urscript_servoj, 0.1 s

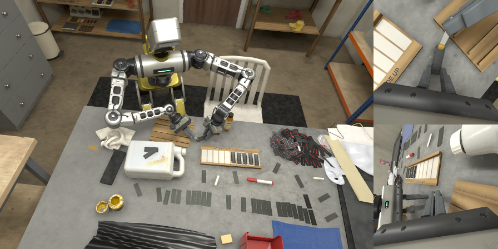R joints 72 20 -96 117 20 -61 121, 419 97 758, 59 55 -59, 11 -78 -62, 1. L joints 75 60 -86 111 -90 67 -33, 413 187 724, 4 -33 -94, -99 -13 0, 23. Torso joints 241. Base. Camera 1090 -157 1848, -56 18 -81, 25 97 4
servoj([1.2579, 0.3457, -1.6827, 2.0402, 0.3441, -1.0587, 2.1067]) # right
rq_move(252) # right
servoj([1.3064, 1.0435, -1.5020, 1.9406, -1.5624, 1.1778, -0.5831]) # left
rq_move(202) # left
set_torso([0.241])
set_base([0.000, 0.000, 0.0000])

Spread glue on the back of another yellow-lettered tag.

servoj([1.2467, 0.2817, -1.6787, 1.9952, 0.3481, -1.0820, 2.1049]) # right
rq_move(254) # right
servoj([1.3056, 1.0421, -1.5030, 1.9423, -1.5664, 1.1755, -0.5802]) # left
rq_move(255) # left
set_base([0.000, 0.000, 0.0005])
